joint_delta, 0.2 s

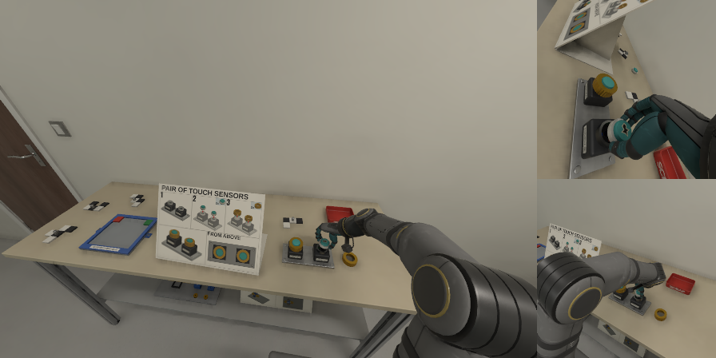R joints 35 16 27 112 39 39 -85, 485 18 92, 0 0 -100, 69 73 1, 34, tips 12 15 104, 19 62 106, 4 61 105. Torso joints 518. Base. Camera 27 171 660, 83 11 -55, 13 -99 0

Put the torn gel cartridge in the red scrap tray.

R499569475399453547507485t501516497i499488498m500494498 B500500500
